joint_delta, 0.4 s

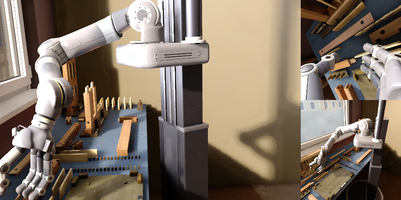R joints 32 107 68 112 58 -80 88, 585 259 141, 48 17 -86, -73 -46 -50, 56, tips 0 -40 176, 30 39 178, 0 39 178, -30 39 178. Torso joints 980. Base. Camera 564 1090 529, -42 -88 -21, -90 43 -4

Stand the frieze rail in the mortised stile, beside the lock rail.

R397525573374647458569501t500500500i500500500m500499500r500499500 T501
